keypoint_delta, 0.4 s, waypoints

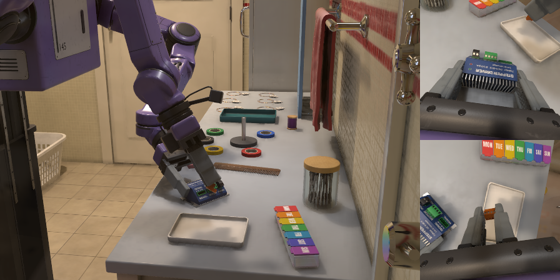R -6 355 864, 47 86 -20, 20 -32 -93, 19. L -29 420 983, 56 50 -66, -76 0 -65, 79. Camera 447, 0 31 95, 100 2 0

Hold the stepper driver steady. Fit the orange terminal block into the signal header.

R516491503468511501472524540 L500500500508500507492500494
